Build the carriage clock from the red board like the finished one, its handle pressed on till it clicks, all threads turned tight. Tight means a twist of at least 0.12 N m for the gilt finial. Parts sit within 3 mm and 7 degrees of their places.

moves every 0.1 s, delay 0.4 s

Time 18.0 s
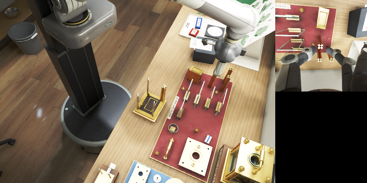C556 R585680403504600508542491590026t500474675i530622659m500524678r470625657e492570396

R499508501
R499513501e503508496
R500515500
R500514500
R500511500
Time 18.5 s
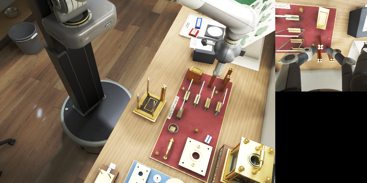C556 R584682403504600508542491590026t500474675i530622659m500524678r470625657e493570395

R499506500
R500503500
hold
R500500500
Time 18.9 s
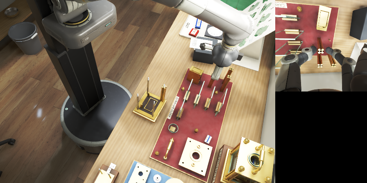C556 R584688404504600508542491590026t500474675i530622659m500524678r470625657e494574394

Rt500503500i500503497m500496500
Rt500504500m500495500
hold
Rt500504500i500503497m500495500
Rt500504500m500495500
